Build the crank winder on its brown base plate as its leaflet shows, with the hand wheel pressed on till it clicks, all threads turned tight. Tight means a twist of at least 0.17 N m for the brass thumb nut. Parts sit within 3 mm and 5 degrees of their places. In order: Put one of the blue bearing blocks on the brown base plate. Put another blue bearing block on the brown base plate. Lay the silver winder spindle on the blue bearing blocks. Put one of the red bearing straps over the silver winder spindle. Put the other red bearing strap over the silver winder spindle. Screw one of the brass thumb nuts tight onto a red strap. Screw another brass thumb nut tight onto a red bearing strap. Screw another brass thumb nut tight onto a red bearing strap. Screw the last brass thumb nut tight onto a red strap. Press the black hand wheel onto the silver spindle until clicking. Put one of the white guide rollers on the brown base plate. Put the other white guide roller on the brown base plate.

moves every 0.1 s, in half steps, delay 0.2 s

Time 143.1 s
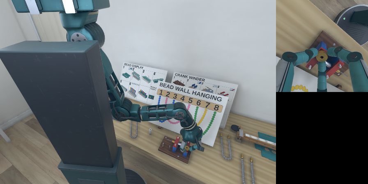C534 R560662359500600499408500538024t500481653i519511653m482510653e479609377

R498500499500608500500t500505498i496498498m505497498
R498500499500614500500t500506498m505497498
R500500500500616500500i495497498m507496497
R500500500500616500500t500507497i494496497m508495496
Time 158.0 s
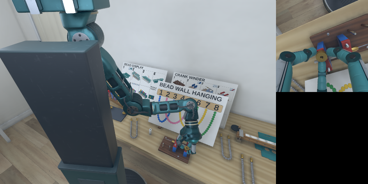C534 R560663360499600500476500597027t500477653i517510653m481511653e490605380

R500500500501390498500
R501500498501428498500t500501500i495497500m505497500
R501500498501480498500t500503499i496498498m503498498
R500500500501538498500t500506498i492496496m508496496
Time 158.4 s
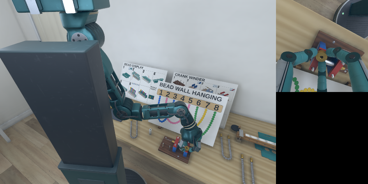C534 R560663360499600500417500556023t500480653i516509653m483510653e480609378

R499500502500582500500t500509496i489493493m512493493
R500500500500606500500t500509496
R500500500500614500500m511494495
R500498500499616502500
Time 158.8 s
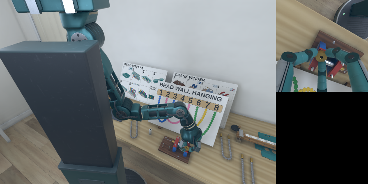C534 R560663360500600500421500562020t500480652i515508652m484509652e480608378

R502498501499616502500
R503500499499616502500
R501498498499616502500i491495496m510494495
R499498497499582502500t500504499i495497498m505497498
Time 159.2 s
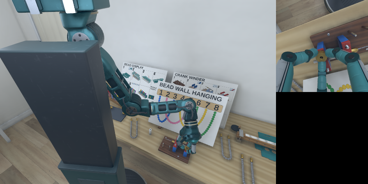C534 R560663360500600500492500600020t500481652i514508652m484509652e492603380

R499498497499528502500t500499500i499500500m499500500
R498500499502468501500i500500499
R498500499502418501500t500498500i501500500m498501500
R498500499500392500500t500498500i501501499m498501500
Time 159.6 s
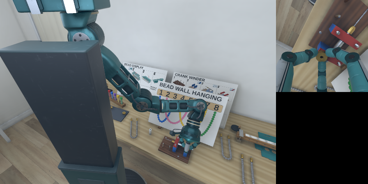C534 R560663360500600499546501589021t500481652i515509653m484509652e502597379

R498500499500384500500t500497500i502501500m497502500
R500500500500384500500t500498500
R500500500501384498500t500501500i501500500m501500500
R500500500501386498500t500505500i496498500m505497500
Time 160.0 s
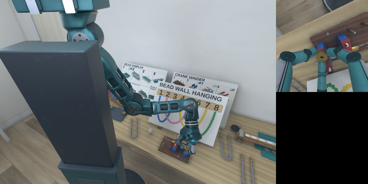C534 R560663360499600500479500598026t500478652i517510652m481511653e491604380

R498500499501388498500m505497500
R500500500499420497500t500505500i496498500m505497500
R500500500499470497500t500502499i498499499m502499499
R500500500501526498500t500505498i495497497m507496497
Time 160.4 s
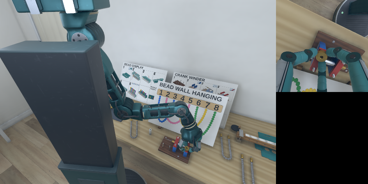C534 R560663360499600500414499551023t500480653i516509653m483510653e480608378

R499502502502574501500t500508496i490494495m511494494
R499500502502602501500t500507497i493496496m509495495
R500500500500612500500
R500500500498616499500t500508497i492495496m509494495
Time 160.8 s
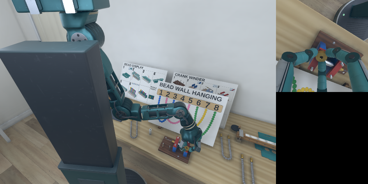C534 R560663360499600500419500559020t500481653i515509652m484509653e480608378

R500500500499616502500t500508496i491495495m511494494
R500498500499616502500t500509496i490494495
R501498498499616502500
R501498498499594502500m512493494
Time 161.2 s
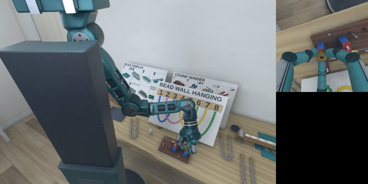C534 R560663360500600500478500598020t500481652i515509652m484509652e492604380

R499498497500550500500
R499498497500516500500
hold
hold
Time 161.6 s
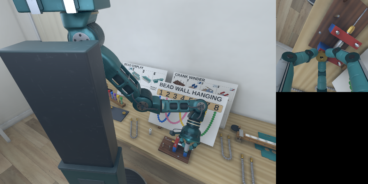C534 R560663360500600500549500587020t500481652i515509652m484509652e503597379

R499498497500490500500t500504498i495497497m506496497
R499498497500474500500t500501500i499500500m501500500
R500500500501438498500t500499500i501500500m499500500
R500500500503404499500t500498500i501501500m499501500
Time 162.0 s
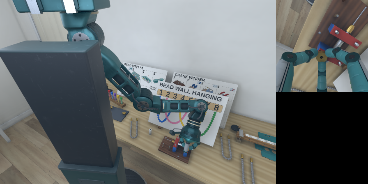C534 R560663360499600500550501586020t500482652i515509652m484509652e503597379

R498500499500386500500t500498500i501501500m498501500
R498500499498384499500t500498500i502501500m498501500
R500500500499384497500t500498500i502501500m498501500
R500500500501384498500t500503500i498499500m503498500
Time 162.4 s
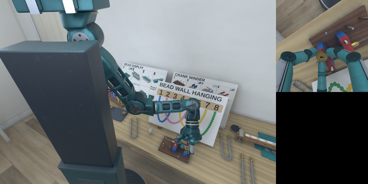C534 R560663360499600500492499600024t500479652i517510652m482511653e493603380

R500500500501386498500t500505500i496498500m505497500
R501498498499394497500t500505500
R501498498500438496500t500500499i496497500
R500500500501492498500t500504498i496498498m505497497
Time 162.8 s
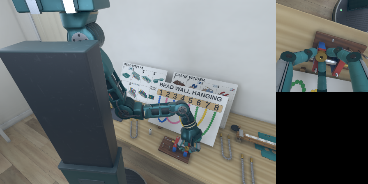C534 R560663360498600500428499569025t500479653i517510652m482511653e481608378

R499500502502548501500t500507497i492496496m510494495
R499500502500586500500t500509496i490495494m512493493
R500500500500608500500
R500500500500614500500t500510496i489494494m512493494
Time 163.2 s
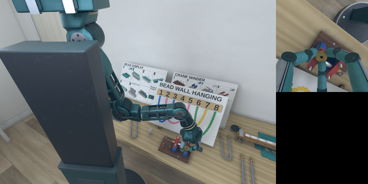C534 R560663360499600500414499550021t500480653i515509653m484510653e480609378

R500500500500616500500
R500500500500616500500t500509497
R500498500499616502500m512493494
R500498500499612502500t500507497i491495495m511494495
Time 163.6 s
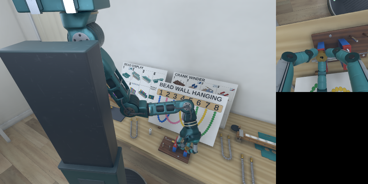C534 R560663360500600501476499597020t500481652i515509652m484509653e490605380

R501500498499570502500t500503499i496498498m505497498
R499500497500516500500t500499500i501500500m499500500
R498500499500456500500
R498500499500412500500t500498500i501500500m498501500
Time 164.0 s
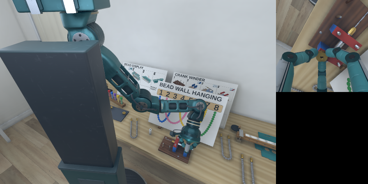C534 R560663360500600500546500589020t500481652i516509652m484509653e503597379

R499500502500388500500t500497500i501501500m498501500
R500500500500384500500t500496500i503502500m497502500
R500500500501384498500t500498500
R500498500501384498500t500502500i498499500m503498500
